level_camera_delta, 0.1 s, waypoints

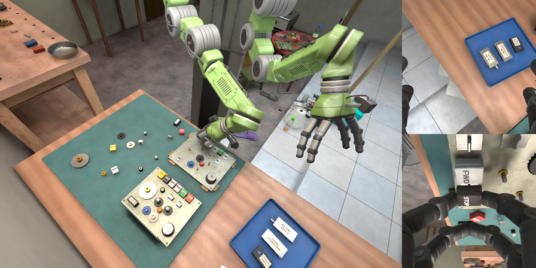R 59 614 454, -43 84 33, -60 0 -80, 19, tips 18 -17 146, 18 18 146, -18 5 141, -18 -5 141. L 368 398 265, 15 77 -62, -97 0 -24, 126, tips 18 74 147, 18 -74 147, -18 -74 147, -18 74 147. Base. Camera 1518, 6 80 60, 100 -8 0

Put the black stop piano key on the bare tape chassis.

R500503500500501500486t500527486i500461478m500479486r500522486 L500500500 B500500500
